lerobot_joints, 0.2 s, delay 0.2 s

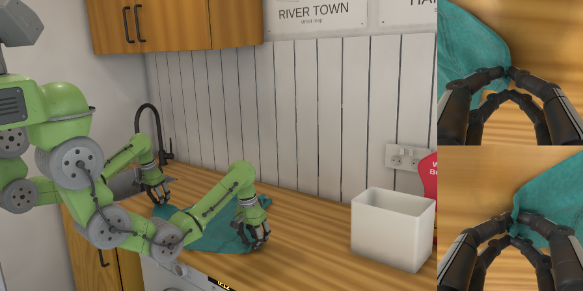R joints 7 16 26 72 135 128 35, 609 -252 927, 20 0 -98, -5 100 -1, 0, tips 19 -1 147, 18 14 146, -18 5 148, -18 -5 148. L joints 4 -1 66 44 43 -119 -54, 600 220 955, 21 -3 -98, 2 100 -3, 1, tips 18 2 147, 18 -15 147, -18 -6 148, -18 5 147. Torso joints 759. Base. Camera -259 -978 1567, 68 68 -27, 69 -72 -8
{"right_j1.pos": 6.5, "right_j2.pos": 16.0, "right_j3.pos": 25.7, "right_j4.pos": 72.5, "right_j5.pos": 135.3, "right_j6.pos": 128.4, "right_j7.pos": 35.0, "right_grip.pos": 0, "right_thumb_x.pos": 18.6, "right_thumb_y.pos": -1.2, "right_thumb_z.pos": 146.9, "right_index_x.pos": 18.4, "right_index_y.pos": 14.5, "right_index_z.pos": 146.0, "right_middle_x.pos": -18.4, "right_middle_y.pos": 4.8, "right_middle_z.pos": 147.6, "right_ring_x.pos": -18.4, "right_ring_y.pos": -4.7, "right_ring_z.pos": 147.7, "left_j1.pos": 3.7, "left_j2.pos": -1.0, "left_j3.pos": 65.9, "left_j4.pos": 43.8, "left_j5.pos": 43.1, "left_j6.pos": -119.2, "left_j7.pos": -53.5, "left_grip.pos": 1, "left_thumb_x.pos": 18.4, "left_thumb_y.pos": 2.2, "left_thumb_z.pos": 147.4, "left_index_x.pos": 18.4, "left_index_y.pos": -14.8, "left_index_z.pos": 146.6, "left_middle_x.pos": -18.4, "left_middle_y.pos": -5.6, "left_middle_z.pos": 147.5, "left_ring_x.pos": -18.4, "left_ring_y.pos": 4.6, "left_ring_z.pos": 147.4, "t1.pos": 759.0, "forward.pos": 0.0, "left.pos": 0.0, "turn_left.pos": 0.0}

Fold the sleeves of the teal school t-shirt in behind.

{"right_j1.pos": 6.8, "right_j2.pos": 15.8, "right_j3.pos": 25.7, "right_j4.pos": 72.9, "right_j5.pos": 136.1, "right_j6.pos": 128.1, "right_j7.pos": 35.2, "right_grip.pos": 0, "right_thumb_x.pos": 18.5, "right_thumb_y.pos": 11.8, "right_thumb_z.pos": 139.9, "right_index_x.pos": 18.4, "right_index_y.pos": -3.5, "right_index_z.pos": 139.1, "right_middle_x.pos": -18.4, "right_middle_y.pos": -15.2, "right_middle_z.pos": 136.6, "right_ring_x.pos": -18.4, "right_ring_y.pos": 15.3, "right_ring_z.pos": 136.7, "left_j1.pos": 2.4, "left_j2.pos": -0.2, "left_j3.pos": 70.3, "left_j4.pos": 41.5, "left_j5.pos": 46.9, "left_j6.pos": -123.9, "left_j7.pos": -48.2, "left_grip.pos": 0, "left_thumb_x.pos": 18.4, "left_thumb_y.pos": -12.1, "left_thumb_z.pos": 140.3, "left_index_x.pos": 18.4, "left_index_y.pos": 4.3, "left_index_z.pos": 139.4, "left_middle_x.pos": -18.4, "left_middle_y.pos": 13.8, "left_middle_z.pos": 138.1, "left_ring_x.pos": -18.4, "left_ring_y.pos": -14.7, "left_ring_z.pos": 137.3, "t1.pos": 759.1, "forward.pos": 0.2, "left.pos": 0.0, "turn_left.pos": 0.0}
